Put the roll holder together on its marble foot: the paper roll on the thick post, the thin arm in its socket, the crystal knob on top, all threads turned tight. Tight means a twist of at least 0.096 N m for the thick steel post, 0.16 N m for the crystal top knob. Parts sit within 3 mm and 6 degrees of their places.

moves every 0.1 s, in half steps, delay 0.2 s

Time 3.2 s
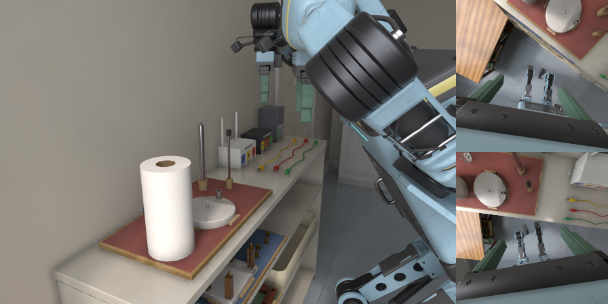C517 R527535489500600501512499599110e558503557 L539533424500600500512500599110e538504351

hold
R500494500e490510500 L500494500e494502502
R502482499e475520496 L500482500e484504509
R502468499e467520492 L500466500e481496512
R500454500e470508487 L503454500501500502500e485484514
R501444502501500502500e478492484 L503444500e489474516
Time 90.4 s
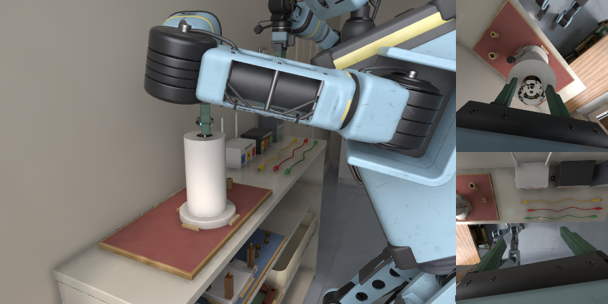C517 R546521547500600501527499596110e606502578 L485548452500600499532499405057e483502376

L501500502500382500500e506478498
L500498500500382500500
L500500500500384500500
L500502500500382500500e506480495
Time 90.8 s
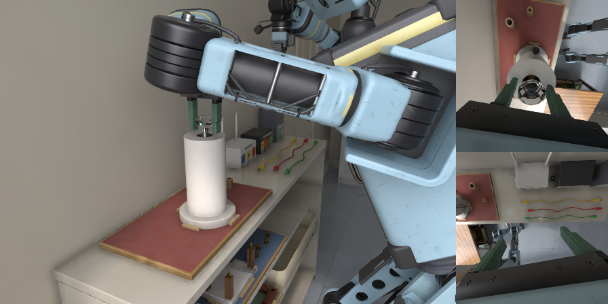C517 R546521546500600501527500596110e606502578 L485548452500600499593500464057e484498376

L500500500500384500500
L500498500500382500500
L500500500500382500500e509476498
L500500500502384499500
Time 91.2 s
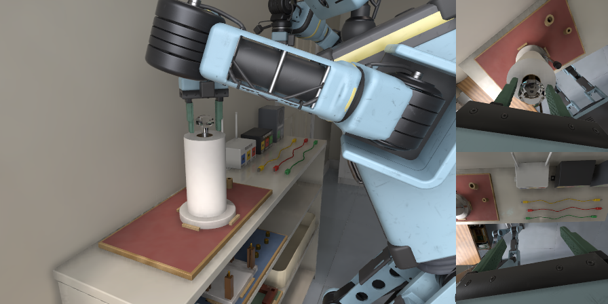C517 R546521547500600500527500596110e606502578 L485548452500600499587500549057e486494375

L500500500502382499500
L499500498500382500500e512472499
L500500500500382500500
L500498500500382500500
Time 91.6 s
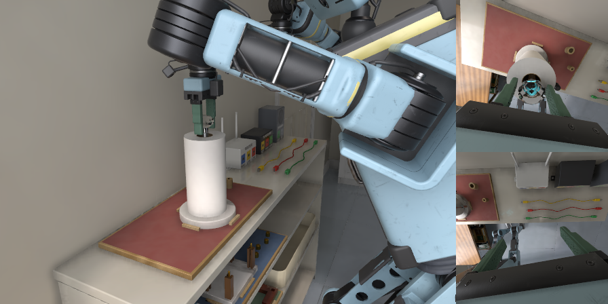C517 R546521546500600501527500596110e606502578 L485548452500600500517500599057e488489375

L500500500500390500500e512474503
L500500500500430500500
L500500500
hold
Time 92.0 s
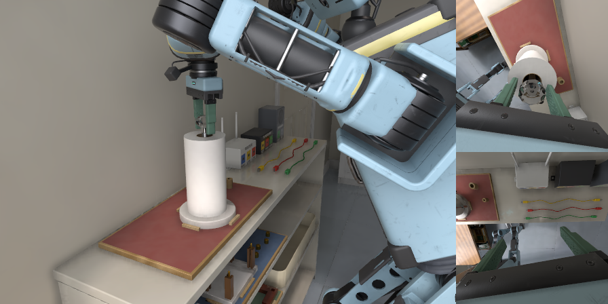C517 R546521547500600501527500596110e606502578 L485548452500600500440500580057e490484376

hold
L500500500500546500460
L500500500500592500460e489522496
L500502500500608500460
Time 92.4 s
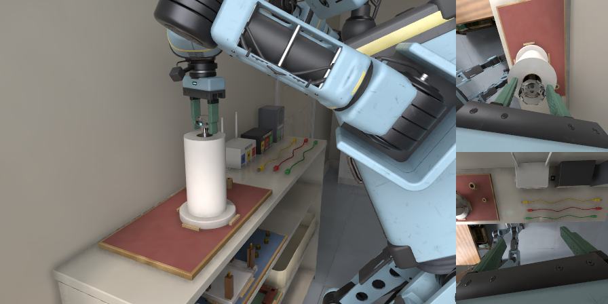C517 R546521547500600501527500596110e606502578 L485548452500600500440500580057e490485376

L500500500500608500490e489524496
L500500500500610500490
L500500500500610500490e490524497
L500500500500610500500
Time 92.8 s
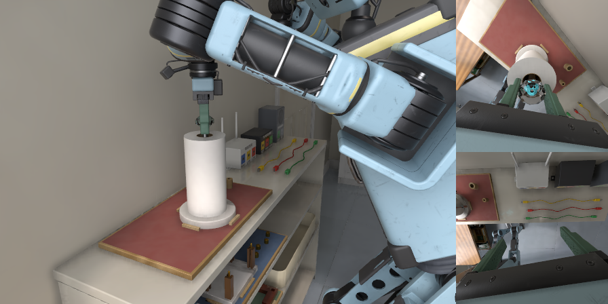C517 R546521547500600501527500596110e606502578 L485548452500600500515500599045e487490375

L500500500500610500500e494516502
L500500500500610500500
L500500500500610500500
L500500500500610500500e494518502
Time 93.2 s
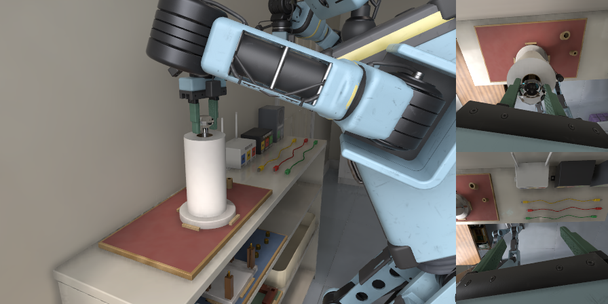C517 R546521547500600501527500596110e606502578 L485548452500600500583500556045e485495375

L500500500500610500500
L503500500500610500500
L500500500500610500500e496516501
L500502500500610500500
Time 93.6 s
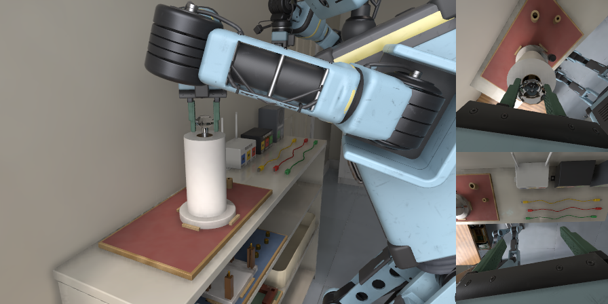C517 R546521547500600501527500596110e606502578 L485548452500600499597500477045e484499376

L502502499500608500500
L502502499500608500500e496514501
L500502500500608500500
L502502499500594500500
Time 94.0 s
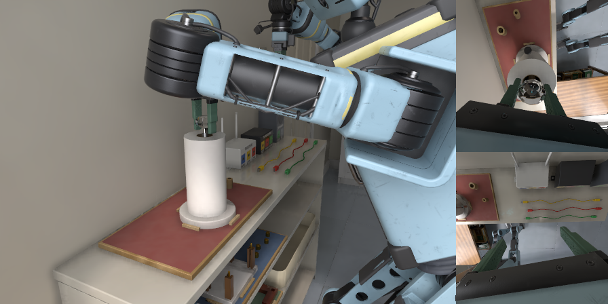C517 R546521547500600501527500596110e606502578 L485548452500600499550500413045e483503376

L502502499500578500500e498510497
L502502499500564500500
L502502499500552500500
L502502499500544500500
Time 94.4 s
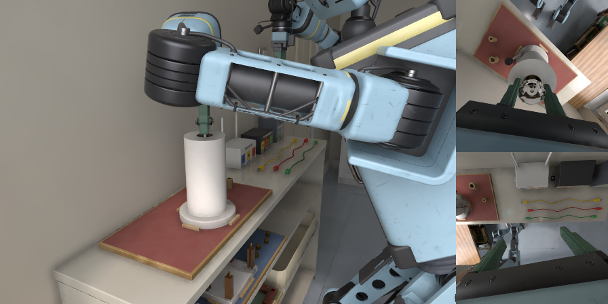C517 R546521547500600500527500596110e606502578 L485548452500600499487499401045e483505376

L502502499500538500500
L502502499500534500500
L502502499500534500500e500498497
L502502499500534500500
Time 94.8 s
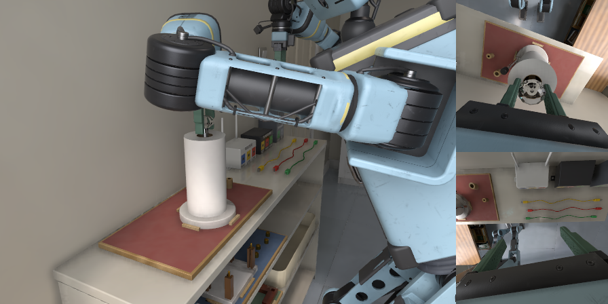C517 R546521547500600500527500596110e606502578 L485548452500600500456499410045e482507376

L502502499500534500500
L502502499500534500500
L502502499500534500500
L502502499500526500500
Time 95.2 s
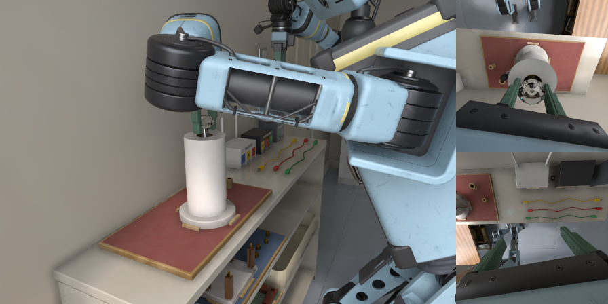C517 R546521547500600500527500596110e606502578 L485548452500600500435499424045e482507376

L500502497500516500500
L500502497500512500500
L502502499500512500500
L502502499500512500500
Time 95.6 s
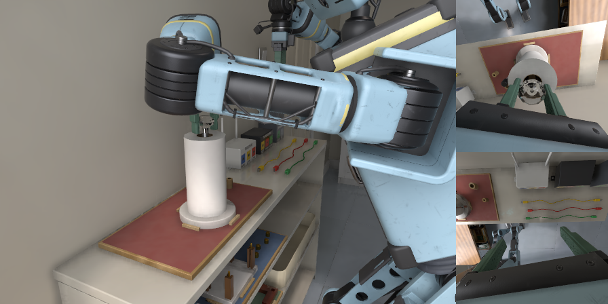C517 R546521547500600500527500596110e606502578 L485548452500600500423500436045e482508376

L500502497500512500500
L500500500500498500500
hold
hold
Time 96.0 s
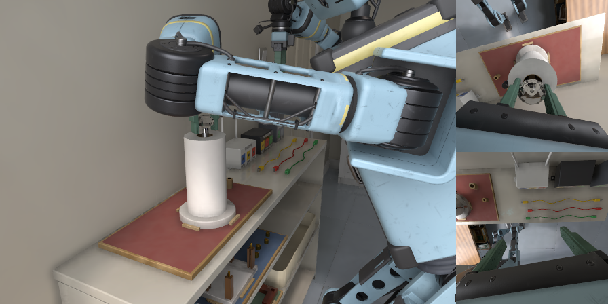C517 R546521547500600500527500596110e606502578 L485548452500600500418500442045e482508377

hold
hold
L500500500500506500500
L500500500500512500500
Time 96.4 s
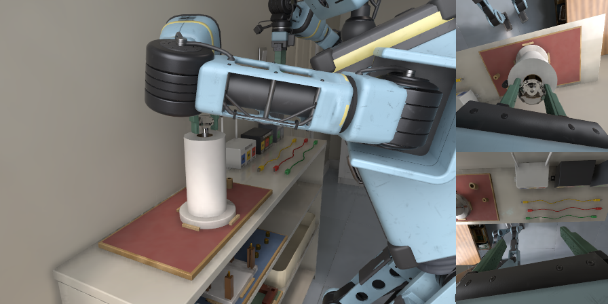C517 R546521547500600501527500596110e606502578 L485548452500600500420500440045e482508377

L500500500500510500500
hold
hold
L502500499500502500521
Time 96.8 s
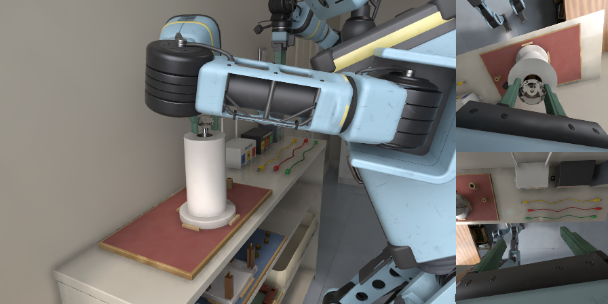C517 R546521547500600501527500596110e606502578 L485548452500600500417500444045e482509377

hold
L500500500
hold
hold
hold
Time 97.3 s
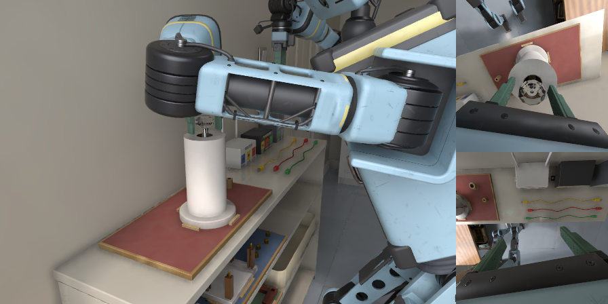C517 R546521546500600501527500596110e606502578 L485548452500600500416500445066e482509377

L500466500
L506434498e508448501
L531426494e517430492
L562440489e515446496
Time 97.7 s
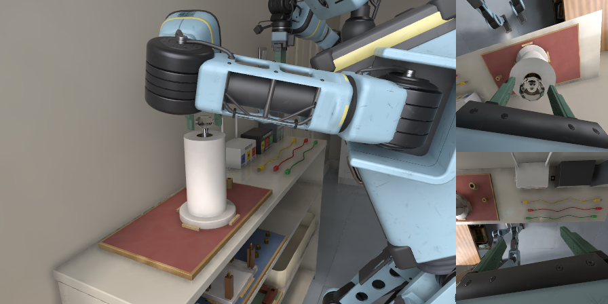C517 R546521547500600501527499596110e606502578 L485541452500600500416500445066e483504377

L588466484e512464499
L601486484
L591502484
L572502489
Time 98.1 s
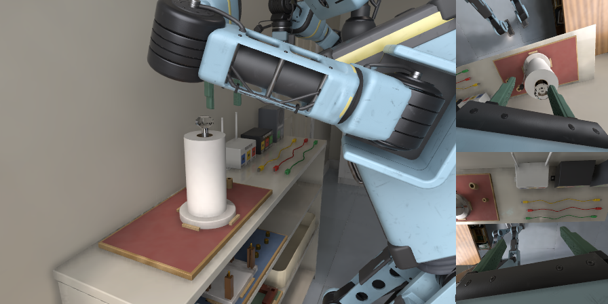C517 R546521546500600501527500596110e606502578 L503533449499600500416499445066e486494376

L538502494
L513502498
hold
hold
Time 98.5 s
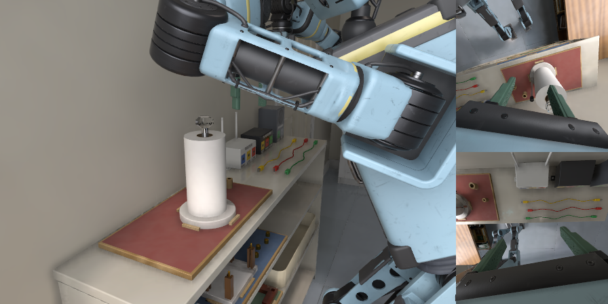C517 R546521547500600501527500596110e606502578 L512533448499600500416500445066e486493377

hold
hold
hold
hold
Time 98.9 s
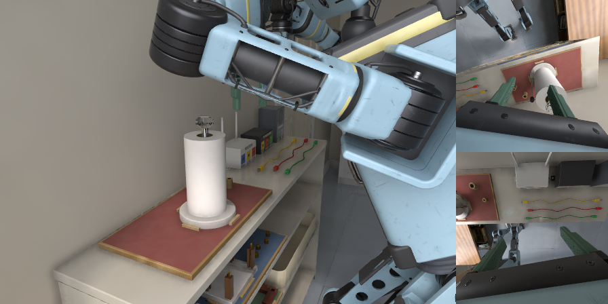C517 R546521547500600501527500596110e606502578 L512533448500600500416500445066e486493377

hold
hold
hold
hold
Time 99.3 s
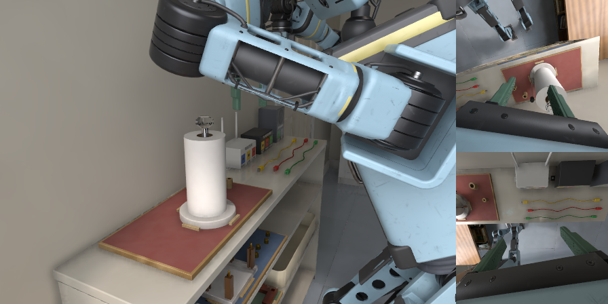C517 R546521547500600501527500596110e606502578 L512533448500600500416500445066e486493377

done
